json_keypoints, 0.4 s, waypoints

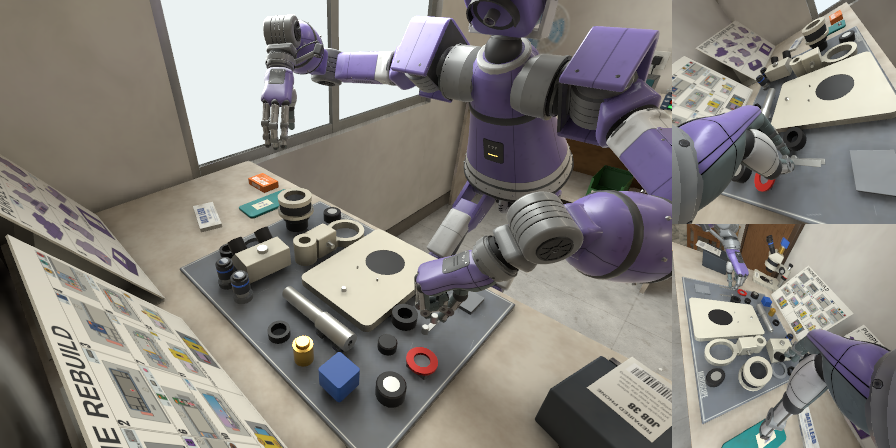R 445 -311 218, 0 0 -100, 76 65 0, 96, tips 15 -12 123, 21 106 124, 4 106 125, -13 107 122. L 525 166 58, 0 0 -100, -52 86 0, 0, tips 15 -36 124, 16 -58 125, 6 -44 66, -10 -42 58. Base. Camera 932 361 514, -58 -60 -55, -72 69 -1
{"right": {"points": [445.1, -310.2, 338.0, 400.8, -348.0, 218.0, 489.4, -273.1, 217.9], "thumb": [15.1, -12.1, 123.1], "index": [21.1, 105.7, 124.2], "middle": [4.0, 106.4, 125.3], "ring": [-12.5, 106.8, 121.6]}, "left": {"points": [525.6, 165.7, 177.6, 520.1, 174.5, 57.6, 530.5, 157.2, 57.6], "thumb": [15.5, -36.0, 124.4], "index": [16.2, -58.0, 125.4], "middle": [6.3, -44.4, 65.5], "ring": [-10.2, -42.1, 58.0]}, "base": [0.0, 0.0, 0.000]}

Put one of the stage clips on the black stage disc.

{"right": {"points": [445.2, -310.4, 337.9, 401.0, -348.2, 217.9, 489.6, -273.3, 217.8], "thumb": [14.9, -12.0, 123.1], "index": [21.1, 105.6, 124.3], "middle": [3.9, 106.3, 125.3], "ring": [-12.6, 106.7, 121.6]}, "left": {"points": [509.9, 70.0, 186.2, 504.6, 78.4, 66.2, 515.7, 61.7, 66.2], "thumb": [16.3, -42.0, 123.1], "index": [17.1, -52.3, 123.9], "middle": [6.3, -44.3, 65.8], "ring": [-10.2, -41.7, 58.2]}, "base": [0.0, -0.2, 0.000]}
